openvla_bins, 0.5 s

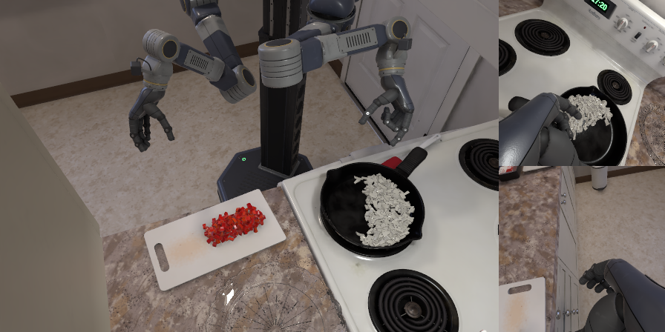R -240 -64 992, 36 91 19, -89 28 37, 74, tips 15 2 124, 21 90 126, 4 92 125, -12 92 122, -28 93 107. L 317 -86 942, -57 82 11, -82 -57 -1, 52, tips 15 -1 125, 15 -92 125, 6 -44 75, -10 -40 66, -21 -39 60. Camera 1829, -3 -61 -79

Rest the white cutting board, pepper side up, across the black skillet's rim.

99 152 147 115 182 88 85 128 141 128 128 112 128 128 113 128 128 113 128 128 113 128 74 197 98 130 159 136 70 128 117 128 128 138 128 128 128 128 128 128 128 128 128 128
